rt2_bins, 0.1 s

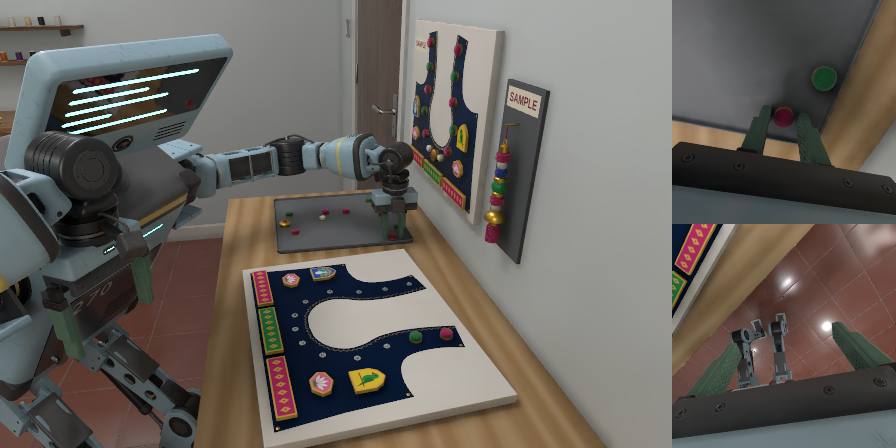R 357 -213 219, 0 0 -100, 0 -100 0, 110. L 539 536 18, 0 0 -100, 87 50 0, 32. Base. Camera 811 -576 590, -33 84 -43, 93 36 -1

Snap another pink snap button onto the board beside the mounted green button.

0 128 128 128 128 128 128 0 128 128 128 128 128 128 255 128 128 128
